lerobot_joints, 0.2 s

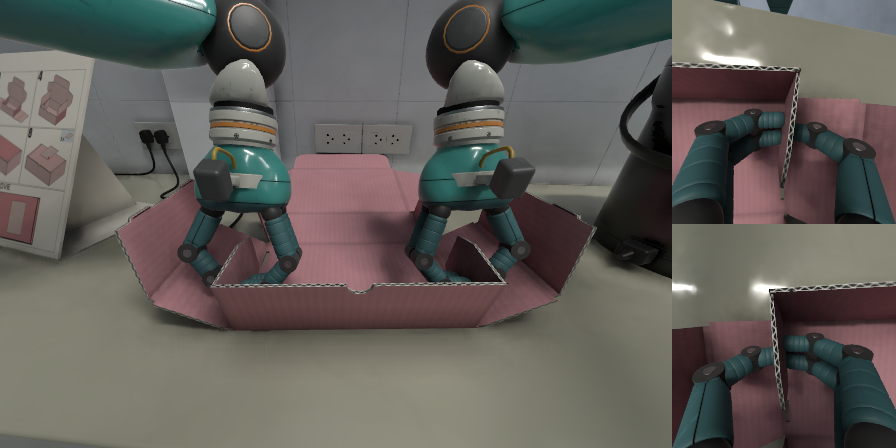R joints 87 45 -84 91 102 -87 -30, 408 -135 25, -30 -7 -95, -3 100 -6, 0, tips 0 -9 127, 12 6 129, -12 7 132. L joints 86 40 -81 89 101 -89 -26, 403 97 25, -31 6 -95, 2 100 6, 0, tips 0 9 127, 12 -6 128, -12 -8 132. Torso joints 486. Base. Head 0 27. Camera 198 0 211, 89 0 -46, 0 -100 0
{"right_j1.pos": 86.5, "right_j2.pos": 45.5, "right_j3.pos": -84.3, "right_j4.pos": 90.7, "right_j5.pos": 102.4, "right_j6.pos": -87.4, "right_j7.pos": -30.3, "right_grip.pos": 0, "right_thumb_x.pos": 0.0, "right_thumb_y.pos": -8.8, "right_thumb_z.pos": 127.4, "right_index_x.pos": 11.5, "right_index_y.pos": 6.3, "right_index_z.pos": 128.7, "right_middle_x.pos": -11.5, "right_middle_y.pos": 7.2, "right_middle_z.pos": 131.7, "left_j1.pos": 85.6, "left_j2.pos": 40.0, "left_j3.pos": -81.1, "left_j4.pos": 88.6, "left_j5.pos": 101.1, "left_j6.pos": -89.4, "left_j7.pos": -25.6, "left_grip.pos": 0, "left_thumb_x.pos": 0.0, "left_thumb_y.pos": 9.0, "left_thumb_z.pos": 127.1, "left_index_x.pos": 11.5, "left_index_y.pos": -6.1, "left_index_z.pos": 128.5, "left_middle_x.pos": -11.5, "left_middle_y.pos": -7.7, "left_middle_z.pos": 131.6, "t1.pos": 485.7, "forward.pos": 0.0, "left.pos": 0.0, "turn_left.pos": 0.0, "pan.pos": 0.0, "tilt.pos": 27.5}

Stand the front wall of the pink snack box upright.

{"right_j1.pos": 85.6, "right_j2.pos": 42.0, "right_j3.pos": -84.4, "right_j4.pos": 83.0, "right_j5.pos": 106.2, "right_j6.pos": -91.6, "right_j7.pos": -35.0, "right_grip.pos": 0, "right_thumb_x.pos": 0.0, "right_thumb_y.pos": 7.2, "right_thumb_z.pos": 116.9, "right_index_x.pos": 11.5, "right_index_y.pos": -7.6, "right_index_z.pos": 121.2, "right_middle_x.pos": -11.5, "right_middle_y.pos": -8.5, "right_middle_z.pos": 120.6, "left_j1.pos": 84.6, "left_j2.pos": 36.3, "left_j3.pos": -81.0, "left_j4.pos": 80.3, "left_j5.pos": 105.1, "left_j6.pos": -92.9, "left_j7.pos": -30.2, "left_grip.pos": 0, "left_thumb_x.pos": 0.0, "left_thumb_y.pos": -6.7, "left_thumb_z.pos": 117.2, "left_index_x.pos": 11.5, "left_index_y.pos": 7.3, "left_index_z.pos": 121.8, "left_middle_x.pos": -11.5, "left_middle_y.pos": 7.8, "left_middle_z.pos": 120.8, "t1.pos": 484.7, "forward.pos": 0.2, "left.pos": 0.0, "turn_left.pos": 0.0, "pan.pos": 0.0, "tilt.pos": 27.5}
